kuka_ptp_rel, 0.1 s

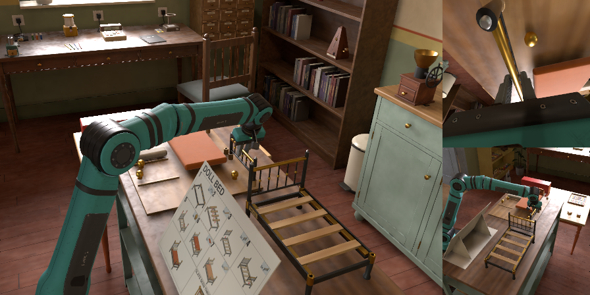R joints -10 20 81 21 73 -75, 854 219 97, 6 36 -93, -98 17 0, 19. Base. Camera 13 -867 889, 49 72 -49, 83 -55 3

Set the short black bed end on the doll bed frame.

GRIP(0.0)
